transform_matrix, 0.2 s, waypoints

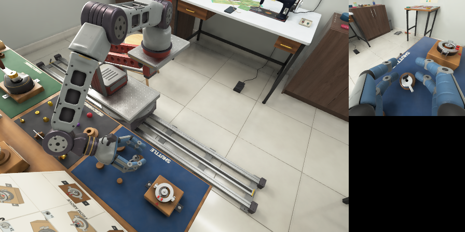R 661 -560 826, 70 56 -44, 62 -78 0, 38, tips 18 -27 147, 18 27 147, -18 27 147, -18 -27 147. Camera 886 -767 1426, -30 56 -77, 82 56 9
matrix: 0.349 0.622 0.701 0.661 0.272 -0.783 0.559 -0.560 0.897 -0.004 -0.442 0.826; gripper: 0.038; thumb: 0.018 -0.027 0.147; index: 0.018 0.027 0.147; middle: -0.018 0.027 0.147; ring: -0.018 -0.027 0.147

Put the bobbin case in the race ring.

matrix: 0.360 0.608 0.707 0.661 0.269 -0.794 0.545 -0.560 0.893 -0.006 -0.450 0.835; index: 0.018 0.027 0.146; ring: -0.018 -0.026 0.146
